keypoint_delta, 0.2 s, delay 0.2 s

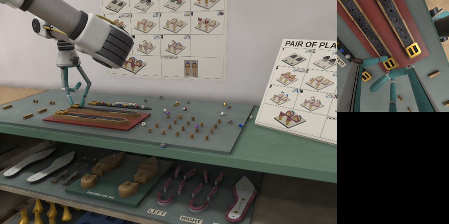R -361 319 1139, 2 100 -2, -100 2 -10, 50, tips 0 -25 199, -38 -22 123, -23 13 199. Base. Camera 361, -1 30 95, 100 3 0

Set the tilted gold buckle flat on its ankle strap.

R500502501485500498515500501t500501500i500500500m506496500 B500500500
